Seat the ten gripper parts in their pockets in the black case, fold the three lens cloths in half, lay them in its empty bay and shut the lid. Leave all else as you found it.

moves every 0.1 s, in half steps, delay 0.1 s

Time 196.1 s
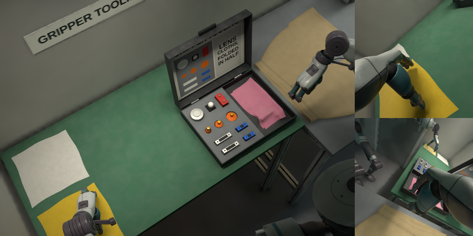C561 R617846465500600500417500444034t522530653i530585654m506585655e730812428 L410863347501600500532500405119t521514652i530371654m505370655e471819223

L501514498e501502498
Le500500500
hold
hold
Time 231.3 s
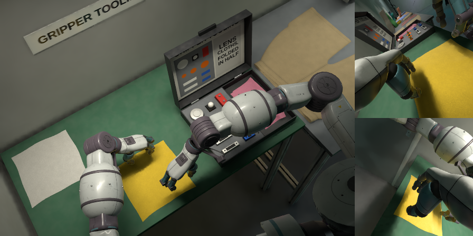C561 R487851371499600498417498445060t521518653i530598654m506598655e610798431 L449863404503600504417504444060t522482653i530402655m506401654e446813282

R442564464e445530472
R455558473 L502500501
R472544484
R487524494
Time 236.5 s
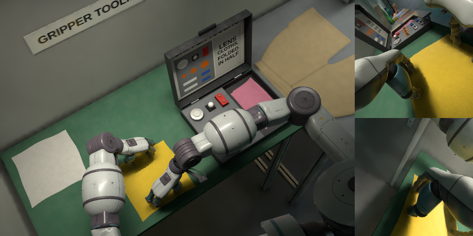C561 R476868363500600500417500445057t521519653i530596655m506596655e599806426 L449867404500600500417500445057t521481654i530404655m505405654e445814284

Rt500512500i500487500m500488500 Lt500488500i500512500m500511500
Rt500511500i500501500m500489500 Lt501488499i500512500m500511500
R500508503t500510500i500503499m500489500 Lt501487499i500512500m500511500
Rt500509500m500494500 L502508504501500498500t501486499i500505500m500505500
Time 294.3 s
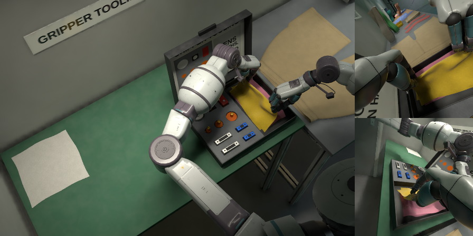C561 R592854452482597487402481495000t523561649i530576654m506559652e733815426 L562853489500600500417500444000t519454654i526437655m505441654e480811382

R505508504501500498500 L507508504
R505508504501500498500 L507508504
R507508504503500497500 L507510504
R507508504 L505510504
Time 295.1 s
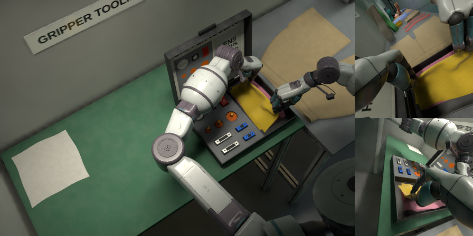C561 R594857453485598490401484494000t523561649i530576654m506559652e733815426 L565857491500600500417500445000t519454654i526437655m505441654e482812384

R505508504503500497500 L505510504
R505510504503500497500 L505510504
R505508504503500497500 L507508504
R506508502503500497500 L507508504
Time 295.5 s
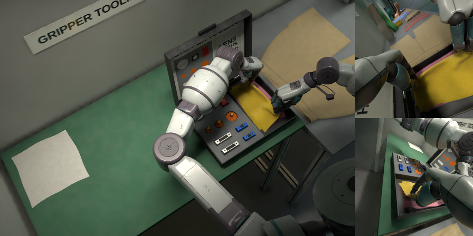C561 R595859454487599491401487494000t523561649i530576654m506559652e733815426 L566859492500600500417500444000t519454654i526437655m505441654e483813385

R504506501 L506506502
R502502501501500498500
hold
hold
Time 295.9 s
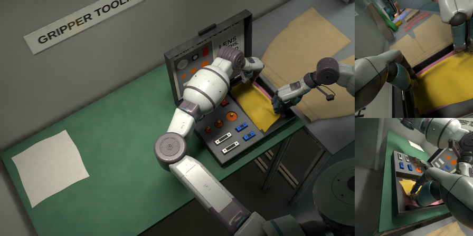C561 R596860455489599492401488494000t523561649i530576654m506559652e733815426 L567860492500600500417500444000t519454654i526437655m505441654e484814385

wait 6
Rt501507497i499492497m500499499 Lt505477492i503516494m501504498
Rt500493501i500499499m500508501 Lt503492496i503502498m500492500
Rt500481504i500507501m499522503 Lt502509499i502486501m500481501
Rt499473504i500509501 Lt501515500i502479500m500474503
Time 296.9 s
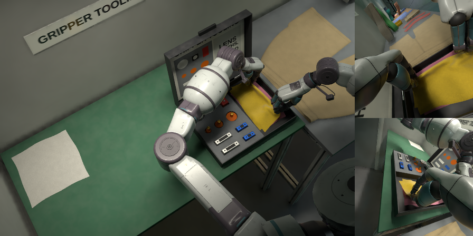C561 R596860455489599492401488494000t523555650i530576653m506567653e733815426 L567860492500600500417500444000t521454652i528434655m506433654e484814385

Rt498475503i500509501m500514501 Lt501518501i502478500m500482501
Rm501508500 Lt500510500i501488499m500491499
Lt500503500
Rt500498500 Li500501500
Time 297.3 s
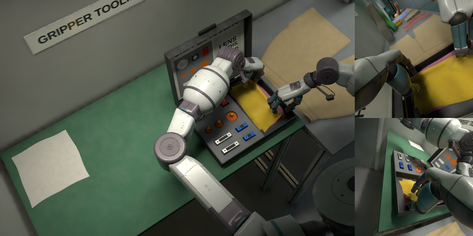C561 R596860455489599492401488494034t521531653i530585654m506585655e733815426 L567860492500600500417500444035t521470653i530414654m506415654e484814385

Rm500501500 Li500501500
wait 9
R507494504 L506496505
R514488509 L514488509
R517480511e511486493 L517478511
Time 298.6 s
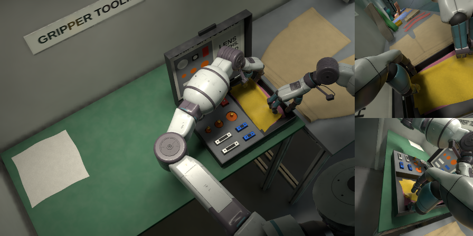C561 R597859455489599492401488494033t522532653i530585654m506585654e734815425 L568859493500600500417500444034t521470653i530415654m506415654e485813386

R519472511 L517472511e514480512
R519464508t499498501 L518466507e514476512
R519460503 L519458503e512474510
R515452494 L518452494e508474506
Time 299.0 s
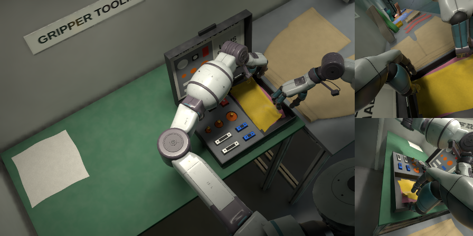C561 R601853457489599492401488494034t521530653i530585654m506585654e736812424 L571853495500600500417500444034t521470653i530415654m506415654e488809389

R512450489 L512450489e500474497
R506466490 L506466490
R501486496 L500486497
R500502500
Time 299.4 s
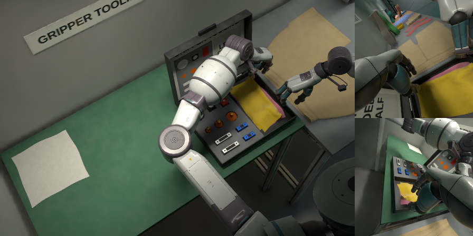C561 R603845455489599493401488494034t521530654i530585654m506585654e738809423 L573845493500600500417500444034t521470653i530415654m506415654e488805388

L500502503
hold
hold
hold
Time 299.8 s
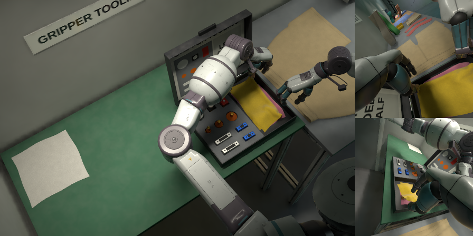C561 R603845456489599492401488494034t521530654i530585654m506585654e738809423 L573845493500600500417500444034t521470653i530415654m506415654e488805389

hold
L489484483t500504500i500496500m500496500
L475468461500498500500t500507500i500492500m500492500
L461452441500496500500t500510500i500489500m500490500
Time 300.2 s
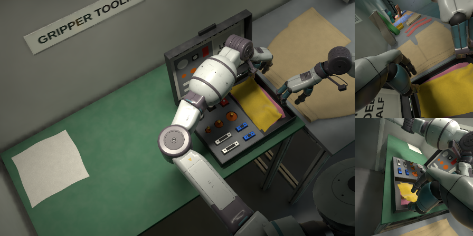C561 R603845456489599492401488494034t521530654i530585654m506585654e738809423 L572843491500600500417500444038t521471653i530413654m506413654e484804385

L451452430500496500500t500511500i500489500m500489500e442478441
L443466428498494499500t500512500i500489500m500489500e437482432
L437484432498494499500t500512500i500489500m500489500e440494431
L432496435497492500500t500511500i500489500m500489500e441504427
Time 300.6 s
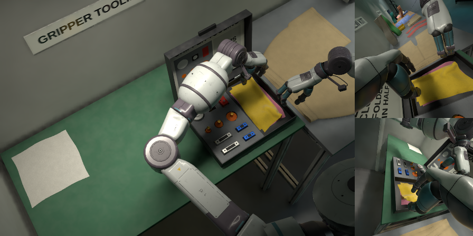C561 R603845455489599492401488494034t521530654i530585654m506585654e738809423 L562835477500600501419500441066t521485653i530399654m506399654e472801372

L428500434497492500500t500511500i500489500m500489500e444504424
L423500433498492499500t500511500i500489500m500489500e445502417
L420500433498492499500t500512500i500489500m500489500
L419500435498490499500t500512500i500489500m500489500
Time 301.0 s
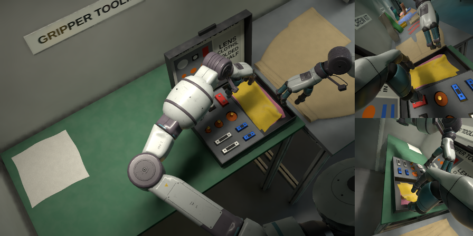C561 R603845456489599492401488494034t521530654i530585654m506585654e738809423 L546834463500600501423501436094t521499653i530385655m505385654e460802354

L418502436497490500500t501511499i500493501m500489500
L414500438497492500500t501509498i500491499m500490500e461504412
L411500438497492500500e465500411
L410500442499492502500
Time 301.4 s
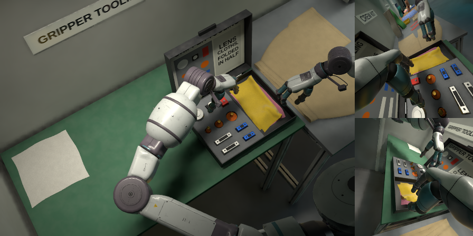C561 R603845456489599492401488494034t521530654i530585654m506585654e738809423 L526835448500600500428500431119t522513652i530371654m505370655e451804335

L410500445500490500500t500501500
L409500447498490499500
L408500451497492500500e484506423
L408500454499492502500e486502423
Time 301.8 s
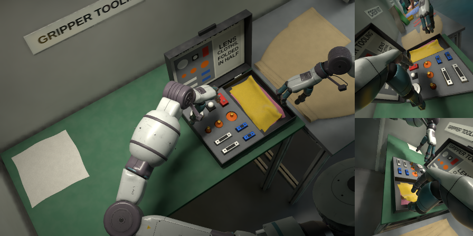C561 R603845455489599492401488494034t521530654i530585654m506585654e738809423 L509835438500600501432501427119t522514652i530370653m505370654e447806317

L410500458499490502500e490502428
L408504457498488499500e493508431
L406504460498486499500e494506432
L406510460499486502500
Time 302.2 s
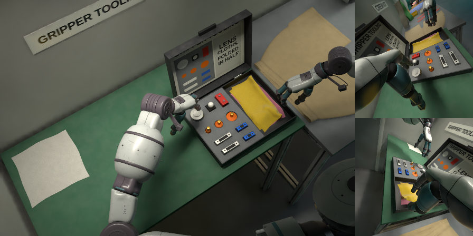C561 R603845456489599492401488494034t521530654i530585654m506585654e738809423 L490835429500600500438501422119t522514652i530370653m505370654e445807302

L407510458499488502500
L406512460499488502500
L404514461500488500500
L406514463500486500500
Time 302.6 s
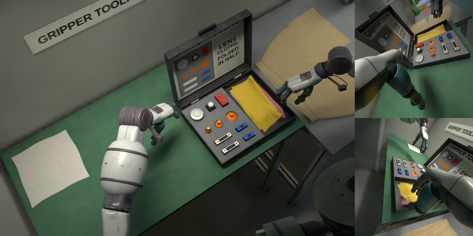C561 R603845455489599492401488494034t521530654i530585654m506585654e738809423 L470837421500600500445500416119t522514652i530370653m505370654e445809290

L406516463499486502500
L405516464499488502500
L403518466500488500500
L402518467500488500500
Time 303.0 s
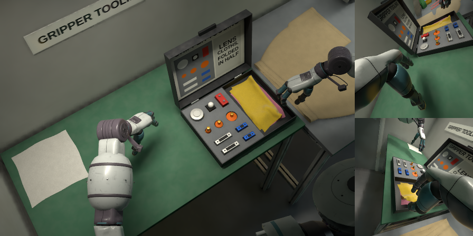C561 R603845455489599492401488494034t521530654i530585654m506585654e738809423 L450841413500600500453500412119t522514652i530370653m505370654e446811281

L404518468499488502500
L405520470499488502500
L404520471500488503500
L403520473502488501500
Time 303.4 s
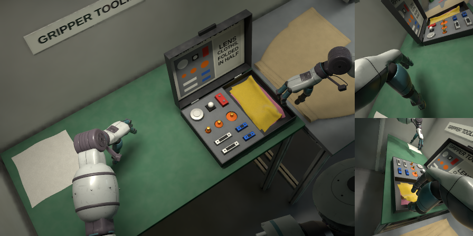C561 R603845455489599492401488494034t521530654i530585654m506585654e738809423 L428845406501600500462500407119t522514652i530370653m505370654e446811277

L400520476502488501500
L399522477502490501500
L399524480502490501500
L399526483502490501500e495496519
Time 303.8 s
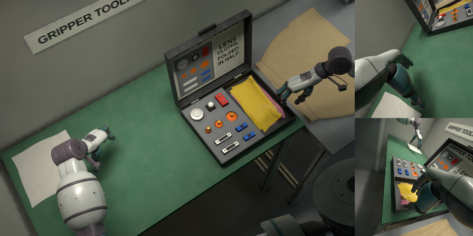C561 R603845455489599492401488494034t521530654i530585654m506585654e738809423 L409849401501600501468502405119t522514652i530370653m505370654e446812278

L401530484502490501500e495496525
L402532486502490501500e495500530
L405536485500490503500e496504536
L411538488500490503500
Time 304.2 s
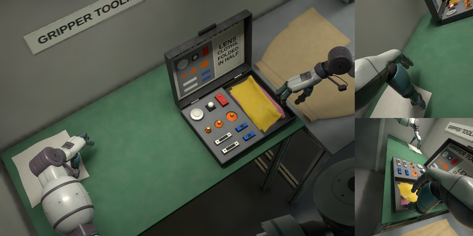C561 R603845455489599492401488494034t521530654i530585654m506585654e738809423 L388855398502600503475503403119t522514652i530370653m505370654e445812285

L418542489500492503500
L437542491500494503500
L459536496
L480522499
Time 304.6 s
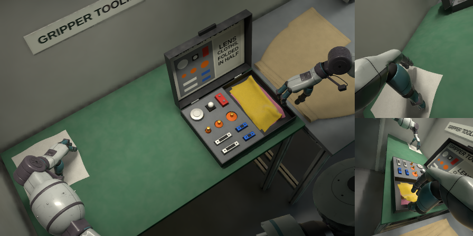C561 R603845455489599492401488494034t521530654i530585654m506585654e738809423 L373864395501600503480503402119t522514652i530370653m505370654e445814293

hold
hold
hold
hold
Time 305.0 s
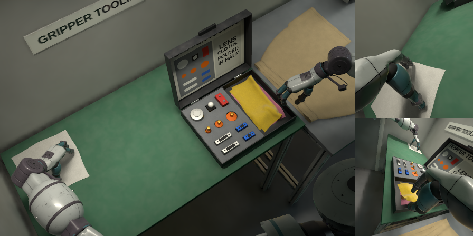C561 R603845455489599492401488494034t521530654i530585654m506585654e738809423 L371865395500600503480503402119t522514652i530370653m505370654e445814294

hold
L500506503
L502514501
L500518500
L498514499
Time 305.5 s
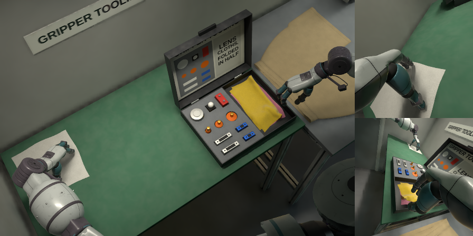C561 R603845455489599492401488494034t521530654i530585654m506585654e738809423 L372867395500600503480503402119t522514652i530370653m505370654e445814294

L499508502
L499510502
L500508500
Lm501500500
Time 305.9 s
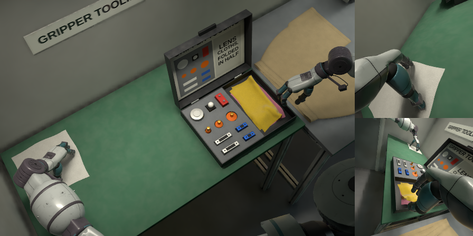C561 R603845455489599492401488494034t521530654i530585654m506585654e738809423 L372868396500600503481503402119t522515652i530370653m505370654e445815294

Lt500499500
Lm501500500
hold
hold
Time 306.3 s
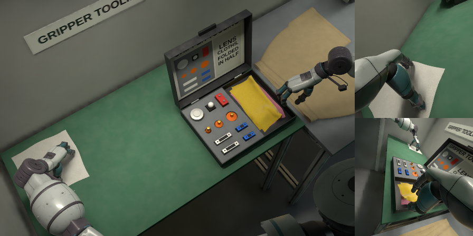C561 R603845455489599492401488494034t521530654i530585654m506585654e738809423 L372868395500600503481503402119t521515651i530370653m506369654e445815294

L499508502t500498501
hold
Lm501500501
hold
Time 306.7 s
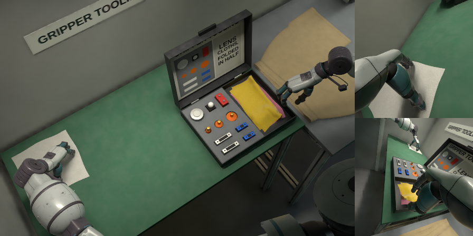C561 R603845455489599492401488494034t521530654i530585654m506585654e738809423 L372868396500600503481503402119t522514652i530370653m506370654e445815294

Lt500498501
L504508498
L513508498
L523508498m501500500
L532508496t503498501
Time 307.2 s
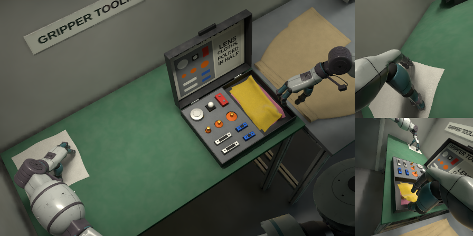C561 R603845455489599492401488494034t521530654i530585654m506585654e738809423 L373868395499600503481503402119t518514651i530370653m505369655e445814291

L538508495t505498501
L541508495t506497501
L541506495t507497501
L539508494m502501500
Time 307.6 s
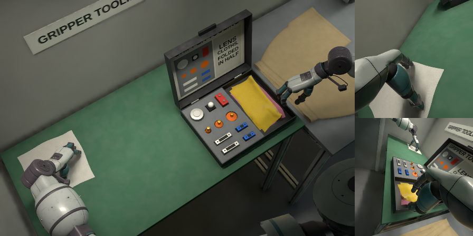C561 R603845455489599492401488494034t521530654i530585654m506585654e738809423 L380868394499600503481503402119t518514651i530370653m505369655e446814283

L538508495t507498501
L539508497
L541508495m501501500
L541508495t507498501m501501500
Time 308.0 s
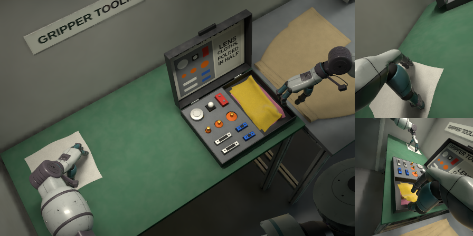C561 R603845455489599492401488494034t521530654i530585654m506585654e738809423 L389868393499600503480503402119t520514651i530370653m506369654e446813277

L539508494500500497500
L538508495
L539508494t506497500
L541508495
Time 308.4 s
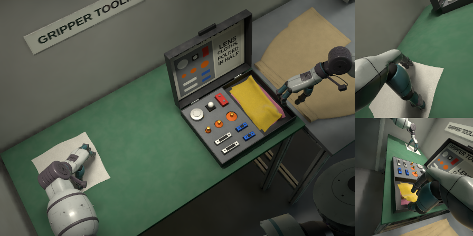C561 R603845455489599492401488494034t521530654i530585654m506585654e738809423 L396868392499600503480502402119t522513652i530370653m506370654e448812271

L541508495t505496501
L541508495t504496501m501501501
L535508496t506497501
L528508498t505497501
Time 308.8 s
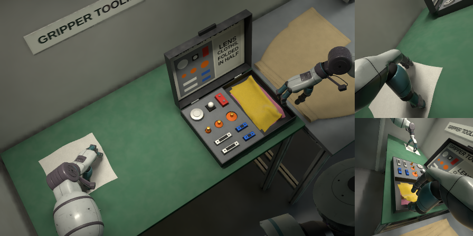C561 R603845455489599492401488494034t521530654i530585654m506585654e738809423 L403868392499600503480503402119t523512652i530370653m506370654e449812266

L517508499
L508508499t503497500
hold
hold
Lt502498500
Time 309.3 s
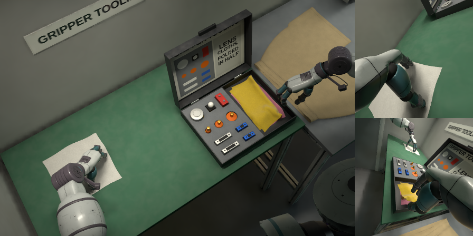C561 R603845455489599492401488494034t521530654i530585654m506585654e738809423 L406868391500600503481503402119t523511651i530370653m506369655e449811265

hold
Lm502502500
Lt501498501
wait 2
Lt501497501
hold
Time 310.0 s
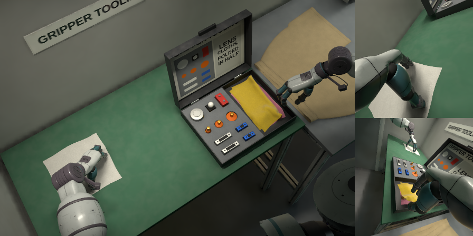C561 R603845455489599492401488494034t521530654i530585654m506585654e738809423 L406868391500600503481503402119t523511651i530370653m506370655e449811265

hold
Lm501501501
Lt500498500
hold
hold
Lm500501500
hold
hold
Lt500497501
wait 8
L508508499
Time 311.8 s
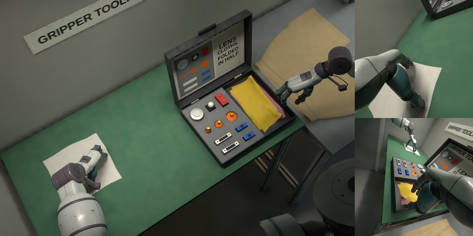C561 R603845455489599492401488494034t521530654i530585654m506585654e738809423 L406868391500600503481503402119t522511651i530370653m506370654e449811265

L517508499t499497500
L528508498
L537506497t503498500m502501500
L542506496t505499501
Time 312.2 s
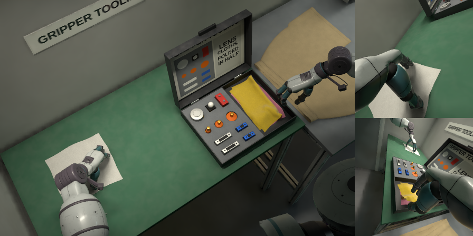C561 R603845455489599492401488494034t521530654i530585654m506585654e738809423 L411868391500600503481503402119t518509651i530370653m505370654e450811263

L544506495t506499501
L541506495t506499501m502501501
L541506495t507499501
L541506495m502500501
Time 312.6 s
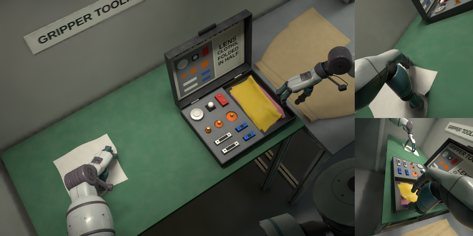C561 R603845455489599492401488494034t521530654i530585654m506585654e738809423 L420868390499600503480503402119t521510651i530370653m506370655e451810259

L541508495
L542508496t505499500m501500500
L542506496
L542506494
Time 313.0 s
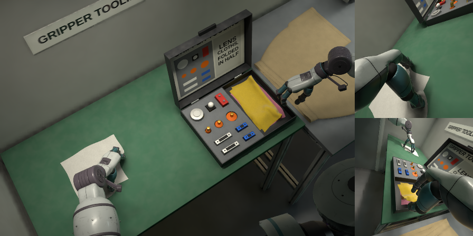C561 R603845455489599492401488494034t521530654i530585654m506585654e738809423 L428868389499600503481503402119t523511651i530370653m506370655e452809255

L542506494
L541506495
L541506495
L541506495
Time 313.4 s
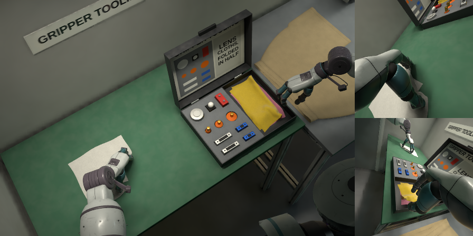C561 R603845455489599492401488494034t521530654i530585654m506585654e738809423 L436868388499600503480503402119t523511651i530370653m506370655e454808252

L542506496
L542506496
L541506495t503498501
L541506495
